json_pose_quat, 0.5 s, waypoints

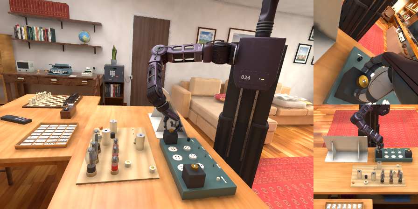R 277 -314 911, 0 0 -100, -49 87 0, 38, tips 12 14 104, 20 64 105, 5 65 105, -8 33 55, -17 33 50. Base. Camera 1006 -31 1259, -85 -44 -28, -48 87 8
{"arm": {"position": [0.277, -0.314, 0.911], "rotation": [0.002, -0.252, 0.968, 0.001], "gripper": 0.038, "thumb": [0.012, 0.014, 0.104], "index": [0.020, 0.064, 0.105], "middle": [0.005, 0.065, 0.105], "ring": [-0.008, 0.033, 0.055], "little": [-0.017, 0.033, 0.050]}, "base": [0.000, 0.000, 0.000]}

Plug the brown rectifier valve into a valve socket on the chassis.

{"arm": {"position": [0.309, -0.331, 0.941], "rotation": [0.001, -0.152, 0.988, -0.001], "gripper": 0.043, "thumb": [0.012, 0.011, 0.104], "index": [0.020, 0.067, 0.105], "middle": [0.005, 0.068, 0.105]}}
